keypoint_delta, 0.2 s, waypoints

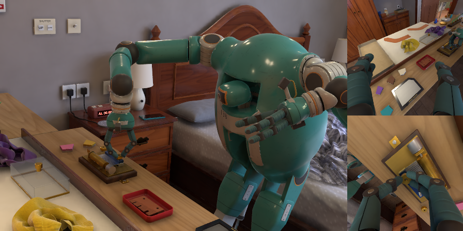R -144 563 1289, 0 100 -1, -100 0 -6, 10, tips 0 -14 143, 12 11 145, -12 17 147. L 194 324 931, -91 41 -8, -1 17 99, 126, tips 0 75 145, 12 -74 147, -12 -74 147. Base. Camera 630, 2 31 95, 100 -7 0

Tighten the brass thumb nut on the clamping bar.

R500502502489500489514500510t500500501i500499500m500492498 L500500501500500499500499499 B500500500
